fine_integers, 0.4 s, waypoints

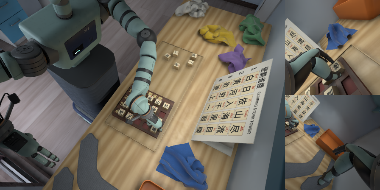R 419 -425 1084, 0 0 -100, 100 -1 0, 81, tips 13 -10 103, 18 89 104, 3 90 105. L 613 -100 805, 0 0 -100, -99 -13 0, 19, tips 14 -18 105, 13 -61 105, 6 -37 53. Base. Camera 710 -331 1580, -28 39 -87, 82 57 -1
41858,-42459,108361,22292,22109,3,8060,1270,-1046,10327,1780,8912,10423,341,8973,10524,61341,-10045,80513,-23616,20687,24,1887,1378,-1752,10452,1306,-6057,10528,571,-3741,5282,0,0,0

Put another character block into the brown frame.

41879,-42484,108341,22294,22110,-15,8060,1258,-1031,10331,1784,8896,10429,337,8960,10529,61256,-9139,82873,-23392,20944,44,2260,1272,-1466,10454,1309,-6376,10529,571,-3626,5915,20,1,-1
